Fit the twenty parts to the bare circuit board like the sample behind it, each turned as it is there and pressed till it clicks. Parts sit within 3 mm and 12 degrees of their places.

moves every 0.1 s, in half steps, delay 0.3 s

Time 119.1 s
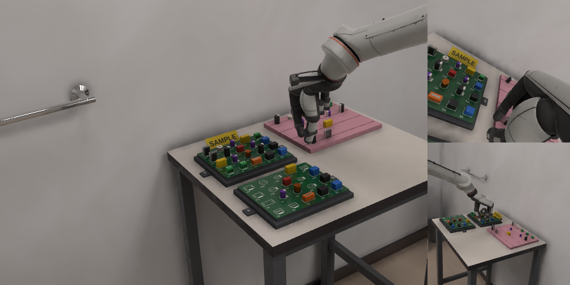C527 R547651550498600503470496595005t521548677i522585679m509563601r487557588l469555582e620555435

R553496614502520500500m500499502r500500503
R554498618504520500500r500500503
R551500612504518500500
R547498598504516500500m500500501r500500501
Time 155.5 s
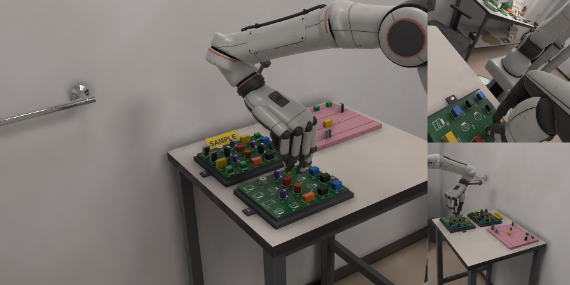C527 R532649499506600499573495432000t522554677i523581678m509564589r485561579l469560572e576564453

R497530470496522504500
R499530486498510504500
R502520494
R502510498
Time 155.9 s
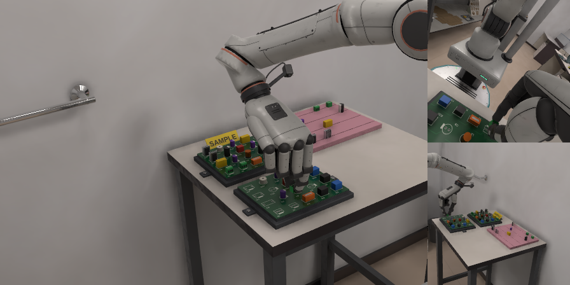C527 R529652486505600496547495412000t522554677i523581678m509564589r485561579l469560572e581560450

hold
hold
hold
hold
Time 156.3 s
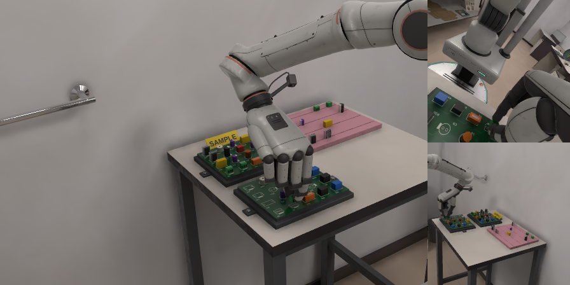C527 R529656485504600496545495411000t522554677i523581678m509564589r485561579l469560572e581560450

R504498500
hold
R504498502
R504498500
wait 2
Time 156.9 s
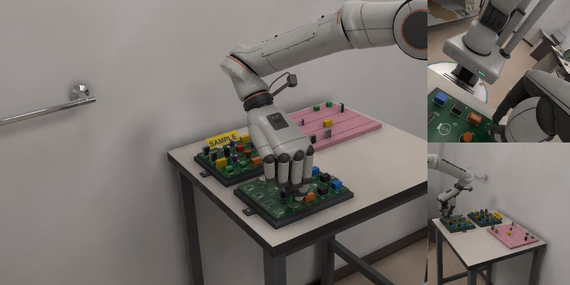C527 R529656485503600496545495411000t522554677i523581678m509564589r485561579l469560572e581560450

R500502502500504500500
R500506502500508500500
R500506502
R502504500
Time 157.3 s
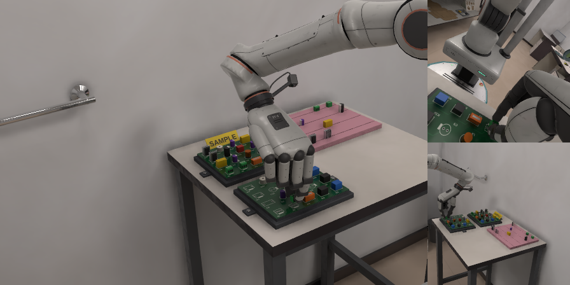C527 R529656485503600496545495411000t522554677i523581678m509564589r485561579l469560572e581560450

R504504500
R504504500
R502502500
R502502498
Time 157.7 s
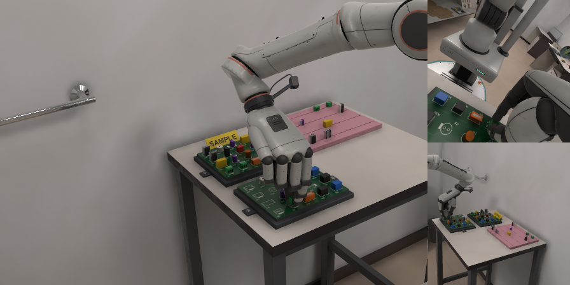C527 R529657485503600496542494409000t522554677i523581678m509564589r485561579l469560572e581561451

R502502498
hold
Rt504517494r500501500
hold
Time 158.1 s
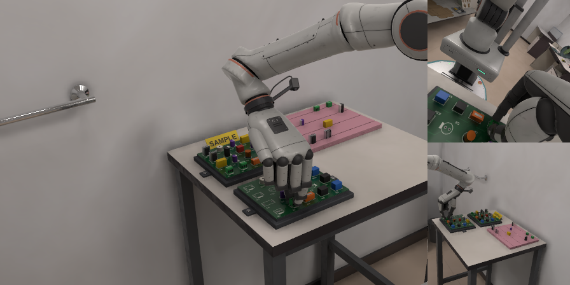C527 R529658485503600496542495409000t522554677i523581678m509564589r485561579l469560572e581561451

Rt504521492i503480493m500500501
Rt505536484i506466484m500499502r500500501l501499501
Rt507545477i509457477m500500501
R502502500i509456476
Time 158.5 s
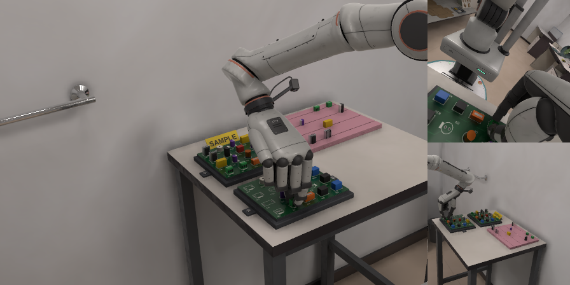C527 R529658485503600496542495409000t522554676i523581678m509564589r485561579l469560572e581561451

R502506500t507545477m500501499r500501499l500500499
R502510500
R502514500t507544478i509455476
R502516500
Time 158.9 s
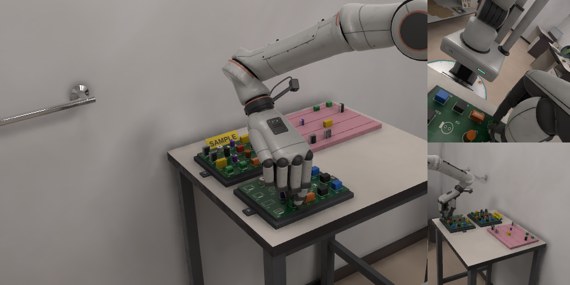C527 R529659485503600496542495409000t522555676i523581678m510564590r486561581l469559573e580561451

R502520502
Rt505544477
hold
R502514500
R504506498
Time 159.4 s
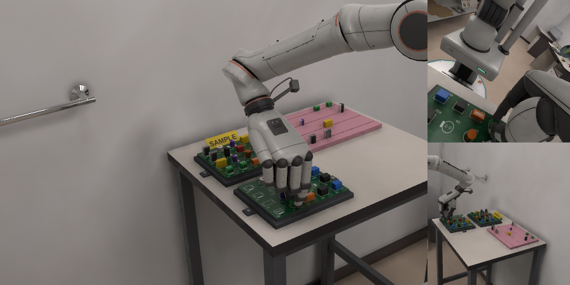C527 R529659486503600496541495409000t522556675i523582678m510564589r486561580l468559572e580561452

R504498498
R504492498
R504492498
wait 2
R502494498t503524491i504476491
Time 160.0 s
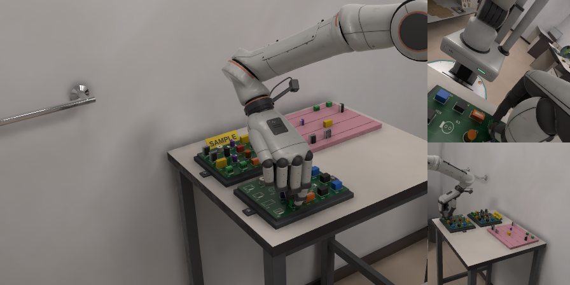C527 R529659485503600495542494409000t522555676i523581678m510564589r486561580l468559572e580561451

R502496498t500501500i500499500
Rt500499500i500501500
Rt500499500i500502500
Rt500499499i500502499
Rt500499499i499502499
Rt500498499i499503500
R504494500i500501500
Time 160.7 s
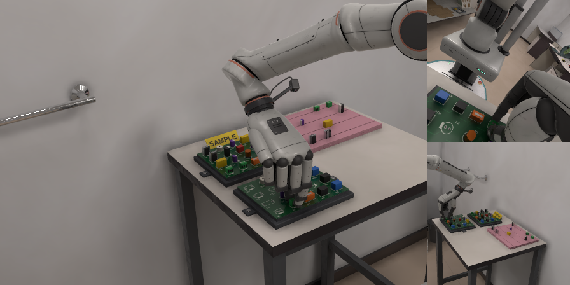C527 R529659485503600496542495409000t522552677i523583678m510564589r486561580l468559572e580561451

R504478500i500499500m500500501r500500501l500500501
R504462506500496500500t500498500m500501505r500500504l500499502
R509462530500478500500t500498501m499498509r500497508l501497507
R517472557500460500500i500500501m499498511r500498505l501498505
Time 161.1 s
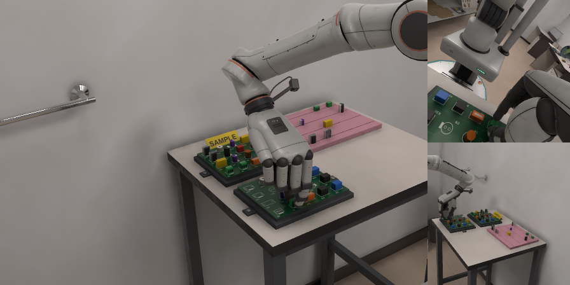C527 R529658485503600496542494409003t522550676i523586678m510564589r486561580l468559572e581561451

R522488581500444500500r500497508l501498508
R527498597500432498500m500500503r500498506
R529502603502426498500m500500503r500498505l501499505
R529500603502426498500m500500503r500500503
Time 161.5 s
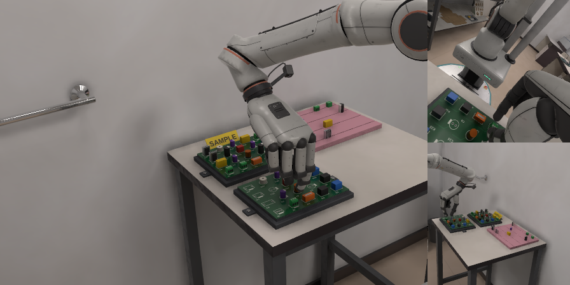C527 R531651492503600496555495417004t522548676i523585678m509562598r486559586l469556578e580561452

R529498603504426498500r500500502
R529500603504426498500m500500502
R529500603504426500500
R531498607504424500500
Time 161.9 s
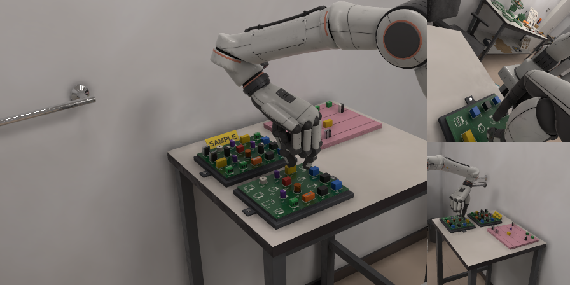C527 R537651513504600497590495456004t522548676i523585679m509562603r486557593l469555584e576566456

R531496605504426500500
R529498603504426500500
R529498603504426502500
R529498603504424502500
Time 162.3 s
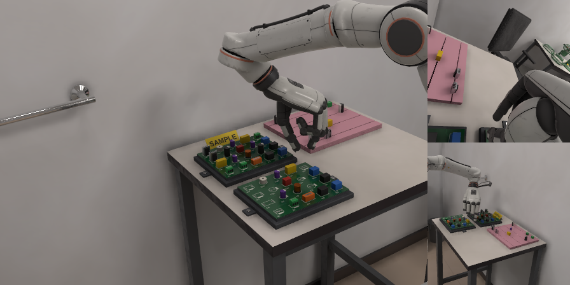C527 R543651536505600499599495509004t522548676i523585679m509562605r486557594l470555584e579564456

R529496603506426502500
R529496605506426502500
R529498605504424504500
R529498601504426504500
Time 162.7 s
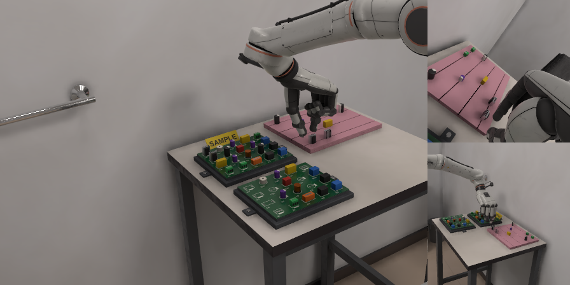C527 R549651558505600501580496560004t522548676i523585679m509562605r486557594l470555584e586560455

R526496589504436504500
R524496577504444504500
R521496571506450504500
R521498565506456504500
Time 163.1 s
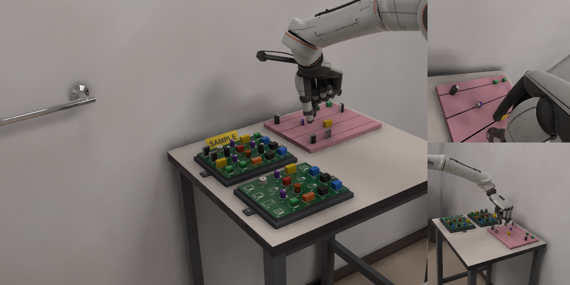C527 R555651580503600502536497593004t522548676i523585679m509562605r486557594l470555584e594559458

R519496559504460504500
R519498559504460502500
R517498557504460502500
R517498557502460504500
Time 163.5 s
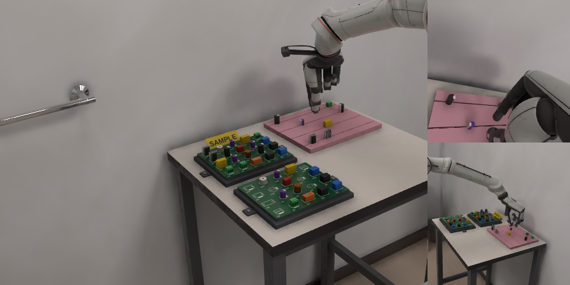C527 R560651596501600503498497600004t522548676i523585679m509562605r486557594l470555584e599562466

R517498557502460504500
R514502549502466504500
R512506535502474504500
R507504520502486502500
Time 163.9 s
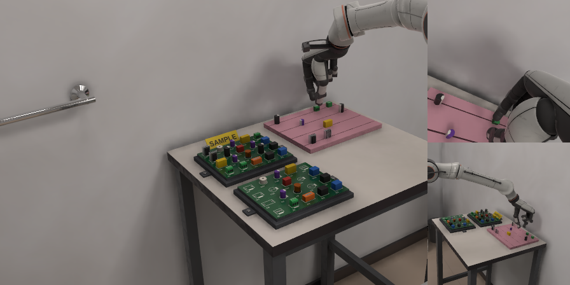C527 R563651608499600504469496595004t522548676i523585679m509562605r486557594l470555584e602569477

hold
hold
hold
hold
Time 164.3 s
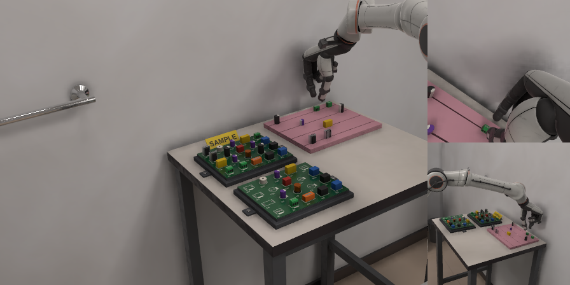C527 R566652616498600504451496587004t522548676i523585679m509562605r486557594l470555584e605577486

hold
hold
R498498498
hold
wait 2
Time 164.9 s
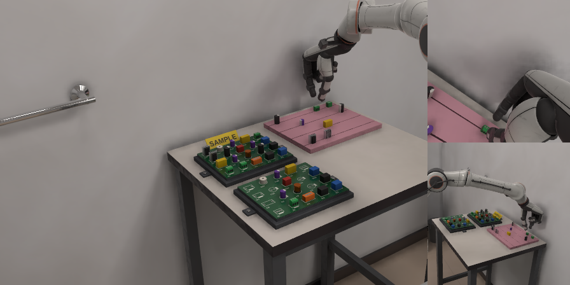C527 R566652617498600504451495587004t522548676i523585679m509562605r486557594l470555584e605577486

R500512498
R500524498
R500532498
R502528498
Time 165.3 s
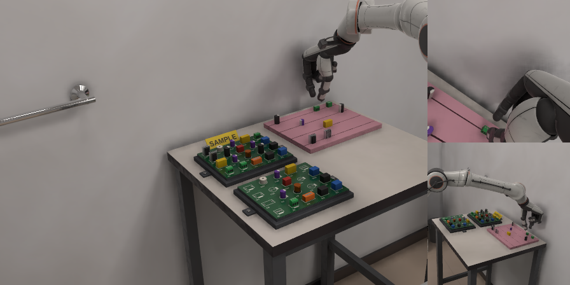C527 R566652617497600504451495587004t522548676i523585679m509562605r486557594l470555584e605577486

R502524498
R502516498
R500506498
hold
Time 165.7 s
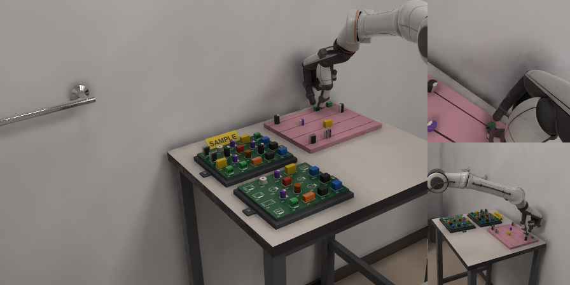C527 R566659616498600504451495587004t522548676i523585679m509562605r486557594l470555584e604578486

R500498498
Rt500505500i500494500
hold
Ri500493499
Rt500502499
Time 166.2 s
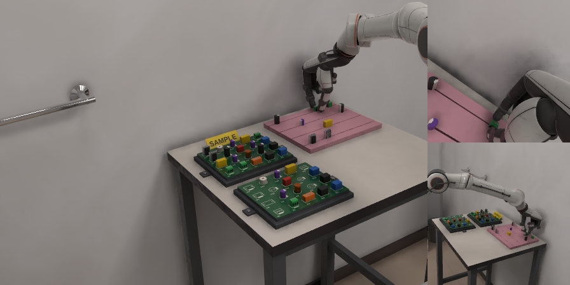C527 R566661616497600504451495587004t522548676i523585679m509562605r486557594l470555584e604579487

Rt501508497i502489496m500500497r500500497l501501498
Rt501515495i503484494m500499495r500500496l501501496
Rt501518494i503482493r500500496
Ri503483494m500500495r500500496l501501496
